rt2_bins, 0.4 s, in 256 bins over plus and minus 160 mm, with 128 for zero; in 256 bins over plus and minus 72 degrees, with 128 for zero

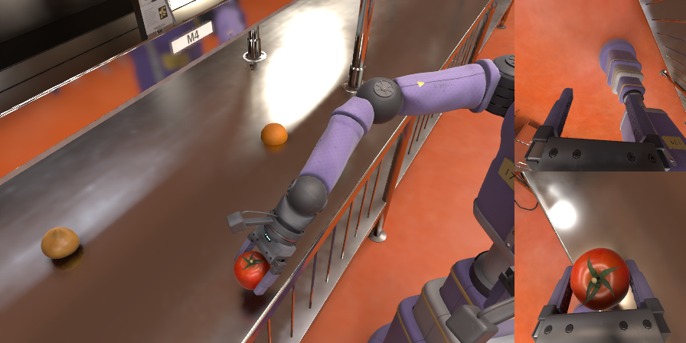R 551 -10 67, 60 22 -77, 34 -94 0, 64. L 307 245 271, 0 0 -100, 0 -100 0, 68. Camera 576 364 665, -9 -72 -69, -99 16 -4

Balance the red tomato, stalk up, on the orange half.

0 121 103 133 128 130 121 23 128 128 128 128 128 128 0
